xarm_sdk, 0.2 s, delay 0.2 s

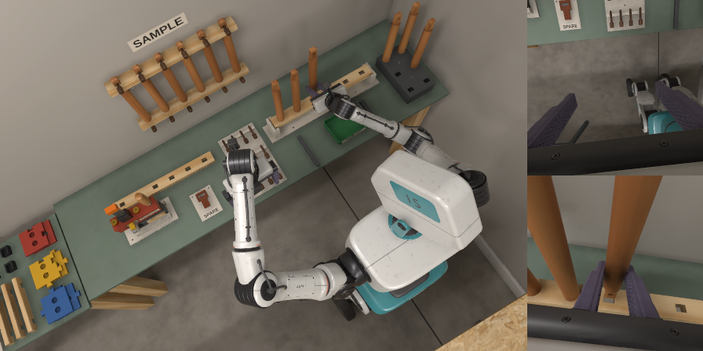R 718 -131 198, 82 -4 -57, -5 -100 0, 31. L 381 303 485, 0 0 -100, 0 -100 0, 128. Base. Camera 13 348 1631, 33 -8 -94, -53 -84 -12
right.set_servo_cartesian([718.5, -131.2, 198.1, 179.5, -55.0, -2.3])
right.set_gripper_position(207)
left.set_servo_cartesian([381.4, 302.7, 484.8, 180.0, 0.0, 0.0])
left.set_gripper_position(850)
base.move(0.0, 0.0, 0.0)

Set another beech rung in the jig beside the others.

right.set_servo_cartesian([715.3, -130.8, 184.1, 179.5, -55.1, -2.3])
right.set_gripper_position(141)
left.set_servo_cartesian([381.2, 302.5, 484.9, 180.0, 0.0, 0.0])
base.move(0.1, 0.0, 0.0)
